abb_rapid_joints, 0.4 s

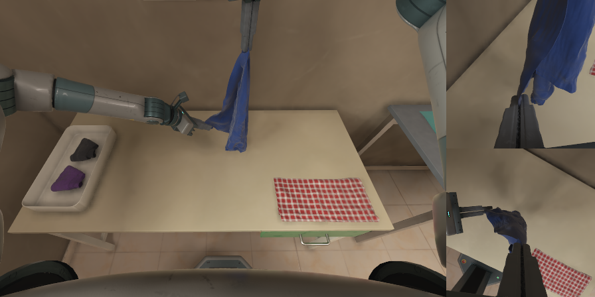R joints 105 17 -87 74 -79 100 -141, 683 -65 1367, 1 0 -100, 34 -94 0, 2. L joints 87 36 -122 101 -133 16 -137, 665 66 1042, 38 -59 -71, -82 -57 4, 2. Torso joints 937. Base. Head 0 55. Camera 131 1 1651, 57 0 -82, 0 -100 0
T_ROB_R: MoveAbsJ [104.7,16.5,-87.0,74.0,-78.8,100.5,-140.9], vmax, fine, tool0;
T_ROB_R: g_MoveTo 2.0;
T_ROB_L: MoveAbsJ [86.8,36.1,-121.8,101.5,-133.1,16.0,-137.2], vmax, fine, tool0;
T_ROB_L: g_MoveTo 1.8;
Set_torso [937.0];
Set_base [0.0,0.0,0.0];
Set_head [0.1,54.9];

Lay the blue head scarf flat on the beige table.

T_ROB_R: MoveAbsJ [103.5,19.3,-87.4,77.2,-79.6,99.5,-142.4], vmax, fine, tool0;
T_ROB_R: g_MoveTo 0.0;
T_ROB_L: MoveAbsJ [99.8,36.7,-133.7,104.5,-119.2,15.9,-138.8], vmax, fine, tool0;
T_ROB_L: g_MoveTo 0.1;
Set_head [0.2,54.9];
